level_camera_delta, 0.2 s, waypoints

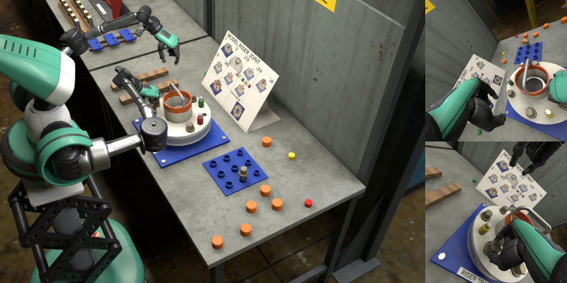R -268 1246 1494, 1 100 0, 87 -1 49, 11, tips 15 29 124, 15 65 125, 7 45 63, -10 42 56, -22 41 51. L -187 1104 1621, -1 100 0, -95 -1 30, 22, tips 15 -21 124, 15 -73 125, 6 -43 74, -10 -40 66, -21 -39 60. Base. Camera 2220, 0 70 72, 100 1 0

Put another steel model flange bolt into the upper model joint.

R499504500500500500489t501514496i502485496m500500500r500500500l501500501 L500500500t501500500i500501500m500500500r500500500l500500500 B500500500
